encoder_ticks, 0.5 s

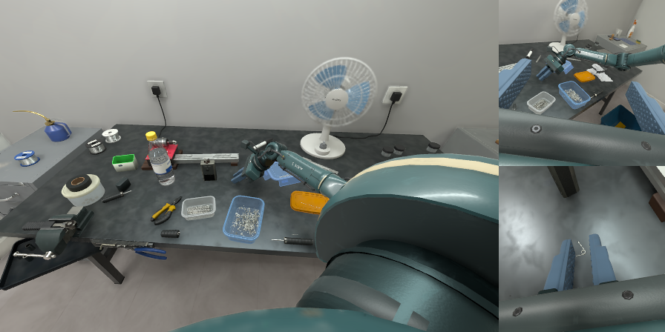R joints 22 45 -15 68 -98 55 -54, 565 -394 17, 56 43 -71, 61 -80 0, 19. L joints 42 21 -7 94 -69 88 -43, 473 96 371, -8 -99 -7, -99 7 7, 110. Torso joints 373. Camera 94 -56 561, 58 -50 -64, -66 -76 0
2298,2556,1877,2827,931,2679,1428,19,2524,2288,1967,3118,1261,3047,1560,110,373

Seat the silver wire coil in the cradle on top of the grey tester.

2298,2555,1876,2827,930,2679,1428,13,2524,2288,1967,3118,1261,3047,1560,110,373
